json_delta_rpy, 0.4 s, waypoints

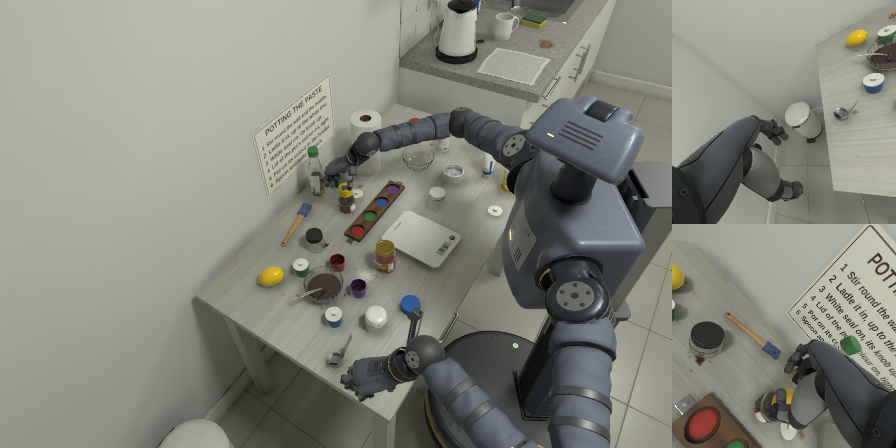R 577 -426 886, -1 0 -100, 96 -26 -1, 14, tips 18 26 106, 18 67 108, 6 43 74, -10 40 66, -21 39 59. L 460 279 950, -1 -1 -100, -100 9 0, 66, tips 15 -6 125, 24 -88 126, 7 -87 125, -10 -40 66, -21 -40 59. Base. Camera 441 720 1957, 9 -67 -73, -100 -6 -7

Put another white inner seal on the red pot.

{"right": {"position": {"x": -39.5, "y": -83.4, "z": -14.8}, "rotation": {"roll": 0.1, "pitch": 0.0, "yaw": 2.3}, "thumb": {"thumb_x": 0.0, "thumb_y": -0.2, "thumb_z": 0.1}, "index": {"index_x": 0.0, "index_y": 0.1, "index_z": 0.1}, "middle": {"middle_x": 0.0, "middle_y": 0.0, "middle_z": 0.1}, "ring": {"ring_x": -0.1, "ring_y": -0.5, "ring_z": -0.6}, "little": {"little_x": 0.2, "little_y": 0.0, "little_z": 0.1}}, "left": {"position": {"x": -0.1, "y": 0.0, "z": 0.1}, "thumb": {"thumb_x": 0.1, "thumb_y": 0.8, "thumb_z": -0.1}, "index": {"index_x": 0.0, "index_y": -0.2, "index_z": 0.0}, "middle": {"middle_x": 0.0, "middle_y": 0.1, "middle_z": 0.0}, "ring": {"ring_x": -0.1, "ring_y": 0.1, "ring_z": -0.5}, "little": {"little_x": -0.5, "little_y": 0.0, "little_z": -0.7}}, "base": {"forward": -0.2, "left": 0.0, "turn_left": 0.0}}
